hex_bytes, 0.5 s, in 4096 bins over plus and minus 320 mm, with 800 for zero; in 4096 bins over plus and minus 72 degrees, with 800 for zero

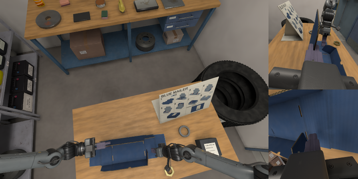R 129 951 -79, -51 86 -2, 86 50 12, 0. L -145 766 -33, 98 16 15, 13 10 -99, 2. Base. Camera 997, 0 93 36, 100 0 0

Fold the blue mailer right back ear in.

AC28D973C9708707ECFFF800800800800800800FFF800800800
